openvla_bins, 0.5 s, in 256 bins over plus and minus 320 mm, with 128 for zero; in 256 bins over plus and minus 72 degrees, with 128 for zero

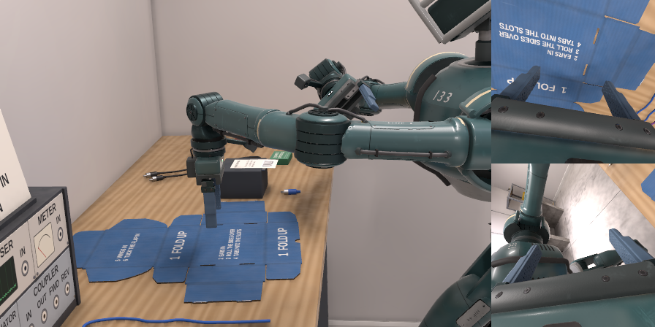R 218 -76 1505, 17 59 -79, -62 68 38, 110. L -64 97 1466, 6 96 26, -4 26 -96, 101. Base. Camera 595, -5 -96 -28

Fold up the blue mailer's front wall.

122 154 141 177 86 169 255 128 128 128 128 128 128 234 128 128 128
